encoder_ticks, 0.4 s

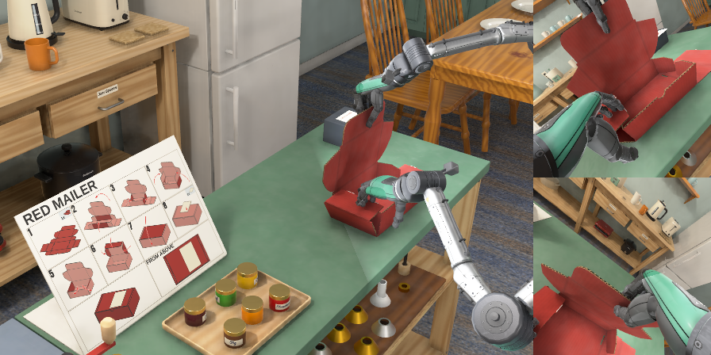R joints 125 13 -118 70 89 -60 64, 657 -23 1046, 2 0 -100, 100 -6 2, 0, tips 15 37 124, 21 50 126, 4 51 125, -12 50 120, -27 50 109. L joints 31 35 -28 117 35 -66 22, 534 103 895, 17 -19 -97, -91 36 -23, 79, tips 15 -3 124, 21 -92 125, 4 -101 125, -12 -91 121, -28 -91 109. Torso joints 233. Base. Camera 7 1441 1805, 47 -73 -50, -84 -55 1
3475,2192,706,2848,3057,1367,2772,0,15,37,124,21,50,126,4,51,125,-12,50,120,-27,50,109,2406,2450,1729,3374,2451,1298,2293,79,15,-3,124,21,-92,125,4,-101,125,-12,-91,121,-28,-91,109,233,0,0,2048

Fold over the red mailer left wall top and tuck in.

3472,2189,706,2842,3058,1367,2768,0,15,55,117,20,37,121,5,48,124,-11,48,120,-27,49,108,2474,2470,1727,3272,2664,1297,2083,60,15,-3,124,21,-92,125,3,-85,127,-12,-91,121,-28,-92,108,232,0,0,2048
